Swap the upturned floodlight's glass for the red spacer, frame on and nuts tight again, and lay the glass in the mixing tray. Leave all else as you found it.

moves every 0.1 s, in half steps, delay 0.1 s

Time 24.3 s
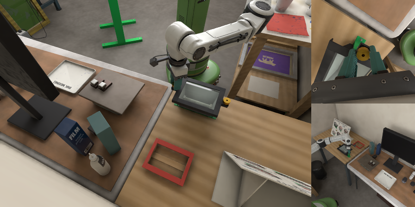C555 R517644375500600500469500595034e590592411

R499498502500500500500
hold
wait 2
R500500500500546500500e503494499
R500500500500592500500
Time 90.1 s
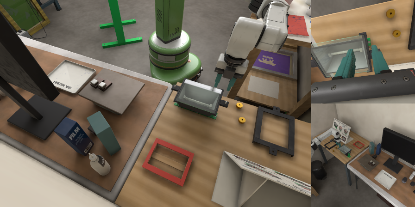C555 R559635367500600500591500459038e602587436

B438472499
B439473500
B441474500
B444475499
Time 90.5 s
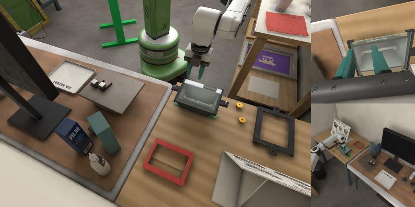C555 R533635382500600500591500459038e577587452

B448477499
B453479500
B458481500
B464484500
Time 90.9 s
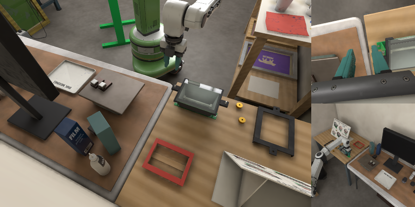C555 R512635396500600500591500459038e555587465

B470487500
B477490500
B484493500
B492496500
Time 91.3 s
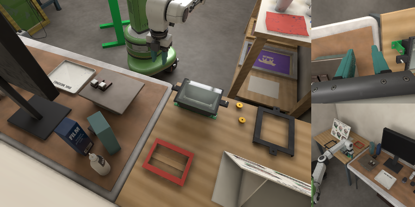C555 R499635403500600500591500459038e543587473

hold
hold
hold
hold
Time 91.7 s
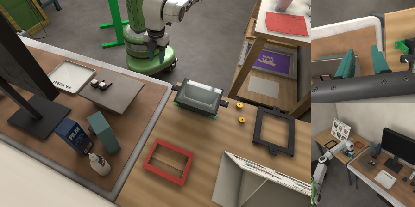C555 R497635404500600500591500459038e541587474

R535502490487472508492
R572502479474442517500
R594502473469428524500
R586502473472430529500e603530551
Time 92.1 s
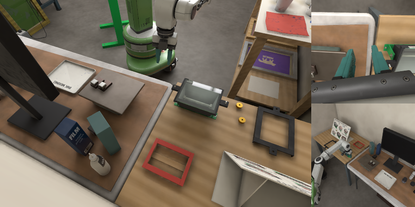C555 R507636401494599487599504484036e550589477

R586502473473430533500
R588502473476432536500
R588502475479434541500
R588500475480436544500
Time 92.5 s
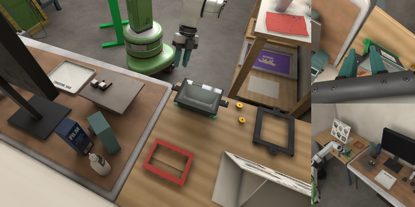C555 R525636395483591463591530530030e570597488

R586498475481440548500e555554559
R586498475481442553500
R588498475484444556500
R582498478485450554500
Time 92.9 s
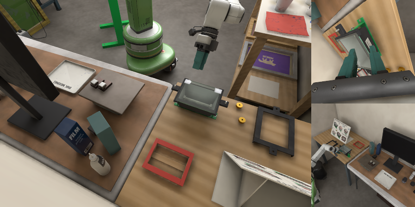C555 R543636390473576441553563557030e582609500

R552500487491470535500
R520500496496490513500
hold
hold
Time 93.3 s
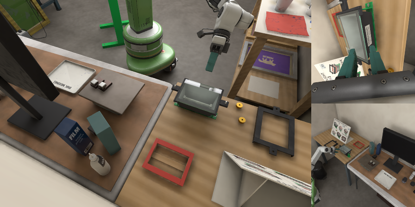C555 R553636388469567432527574561030e584618506

hold
hold
R496498499
R496498501
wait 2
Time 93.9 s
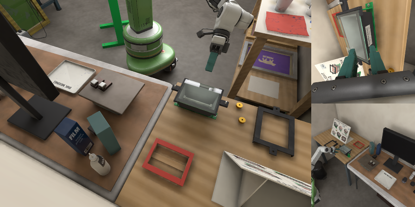C555 R552636388469567432528574561030e584618506

hold
R495512494481500509500
R493524487461500517500
R493530487453500523500
R493524489451500522500e457612543
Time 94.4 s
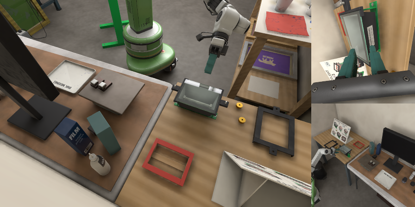C555 R552639386466556424523583550030e583627510

R495526490451500522500e439610535
R497526491451498522500
R495526490454498519500
R493524487461498517500
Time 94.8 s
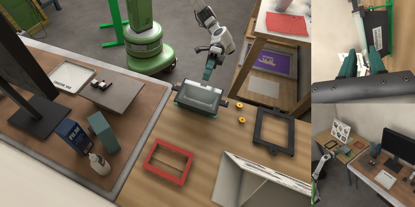C555 R550644384459520411508598518030e571650517

R491516481476498511500
R488506473
R486498466
R485498468500500500470
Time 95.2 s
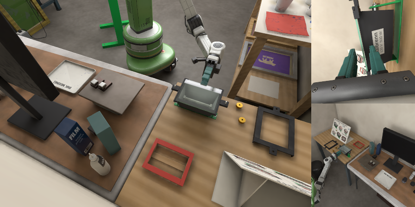C555 R549647380459500409500600500030e557658514

R490500480
hold
hold
hold
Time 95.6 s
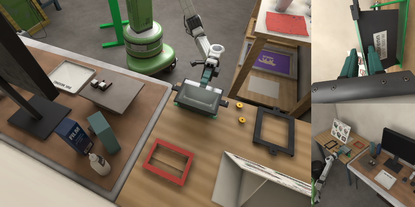C555 R547647376459500409500600500020e555656510

hold
hold
hold
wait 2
R500484500
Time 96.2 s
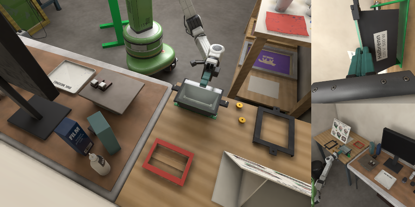C555 R547647376459500409500600500003e555656510

R500462500
R499428502
R492414504e540472500
R465428512500500500500
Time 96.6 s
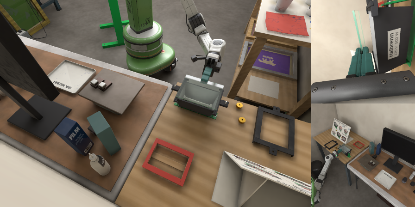C555 R546638376459501409500600501003e558654510

R432458523503500497500
R405484529505502497500
R397492533505502497500
R391500535507502498500
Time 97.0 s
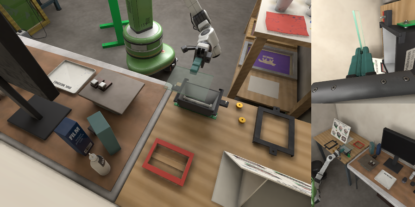C555 R531630380459504409502600504003e566650512

R390500537507500498500
R390500537507500498500
R391500535507500498500
R393500533508500496500e447528488
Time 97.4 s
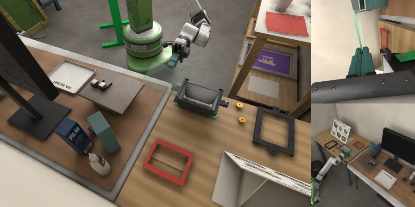C555 R508631388460510409504599509003e565651513

R393500533508500496500
R393500533507500498500
R393502533507500498500
R393500533507500498500e446510479
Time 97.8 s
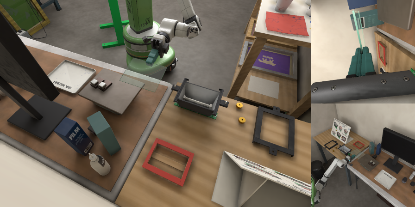C555 R486631395460517410507599516003e553657510

R392500535507502498500
R392500535506502495500
R392500535506500495500
R393500533507500498500e439492468
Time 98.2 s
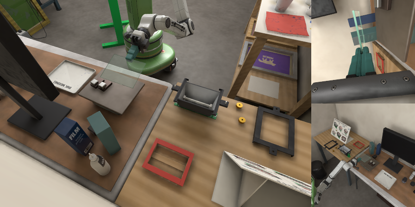C555 R463632402461523411510597521003e541659505

R391500535507500498500e441486467
R393500533507500498500
R392500535507502498500
R394500536508502496500
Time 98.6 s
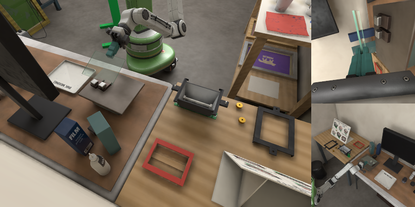C555 R440632409461529413511596527003e528656499

R392500535506500495500e427472471
R392498535505500497500e425468472
R392500535507500498500e421466477
R392500535507500498500e417464482
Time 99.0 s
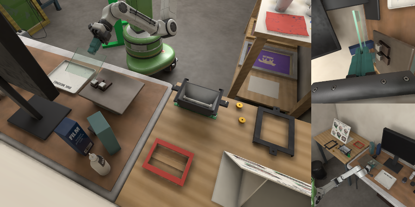C555 R417632417462535414514594532003e512651493

R395502534505500497500
R404510533505502497500
R416524528505502497500
R448556517
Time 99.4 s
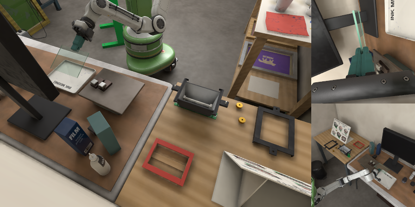C555 R396634423463541417516591537003e495644490

R479580508500500500500e493526521
R499562502
R502522501500500500500
R502500501
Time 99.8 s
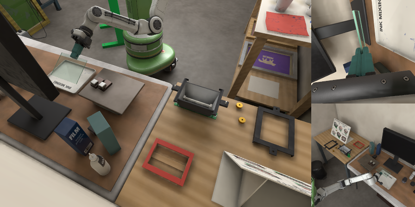C555 R391647425463542417517591538003e491647494

hold
hold
hold
R502498501
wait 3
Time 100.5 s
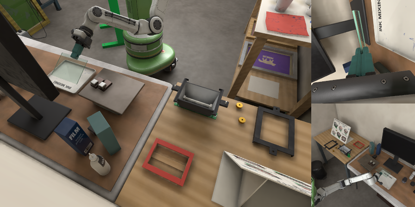C555 R392647425463542417517591539003e491647494

R468530509
R438562518
R430572524
R447560517
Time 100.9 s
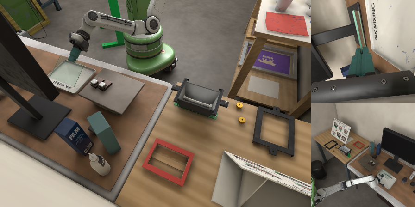C555 R383655427464542417517591539003e487647496

R468546509
R488532505e495500503
R497514501e503500499
R500502500
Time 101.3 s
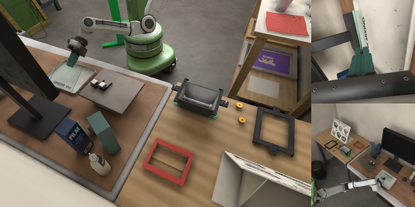C555 R378664429463542417517591538003e481647499

hold
hold
R500500500500502500533
hold
hold
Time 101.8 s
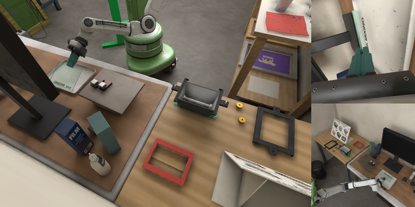C555 R378664429463542417517591539003e481647499

hold
hold
hold
hold
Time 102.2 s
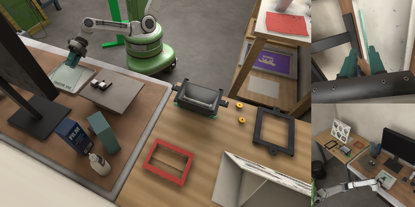C555 R378664429463542417517591539032e481647499

hold
R500500500503500499500
R500504500510500495500
R500510500519500491500
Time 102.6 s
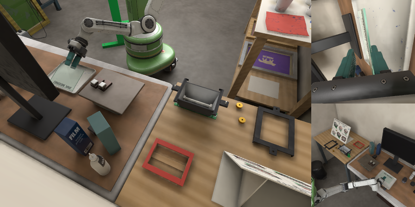C555 R378665429463544418518590540036e481647499

R501514498524498489500
R499514497524498489500
R498516499524500489500
R500516500526500489500
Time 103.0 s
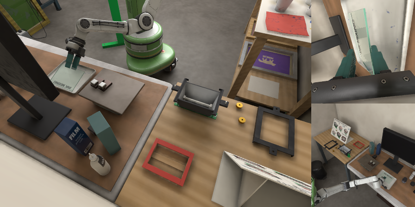C555 R377668429468560427524580554036e477642497

R500514500526500489500
R500514500524500489500
R501514498524500489500
R501516503524500491500
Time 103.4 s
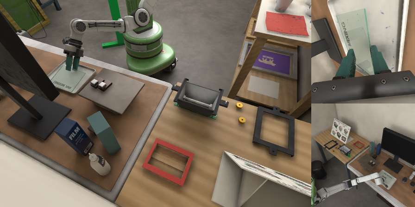C555 R378671428473575439531566568036e472635495

R503508505514500494500
R503502509
R505500510
R507500511
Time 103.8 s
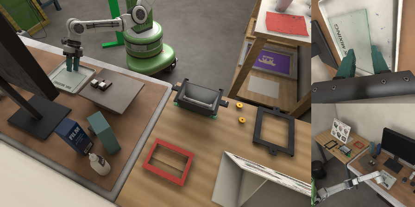C555 R378673430476581446533559574036e469631495

R505500510
R503500509
R502500507
hold
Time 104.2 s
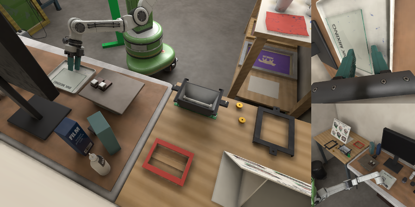C555 R379673432476581446533559574036e470634495

hold
hold
R506462514
R512426529503500499500e515490486
R515408532509500497500e507472479
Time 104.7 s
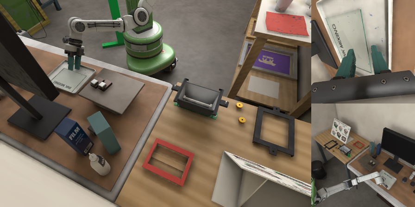C555 R379671433476581446533559574036e471634495

R514412530517500493500e492454479
R512408527522500490500
R511408526524500489500
R511408526524500489500
